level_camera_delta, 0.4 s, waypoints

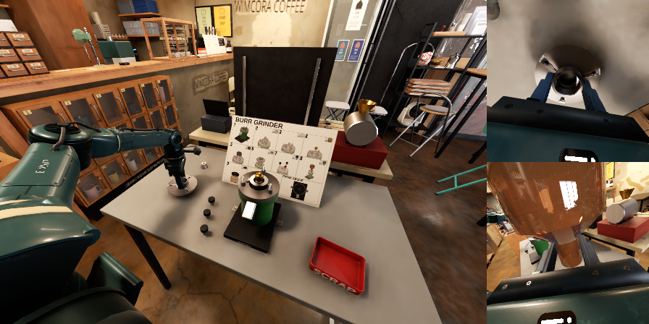R 515 256 226, -60 -1 80, 80 0 60, 42. L -263 491 563, -1 100 0, 14 0 -99, 54. Base. Head 29 35. Camera 531, 0 57 82, 100 0 0

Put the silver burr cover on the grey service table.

R500499500500500500490 L500516500500501500514 E500500
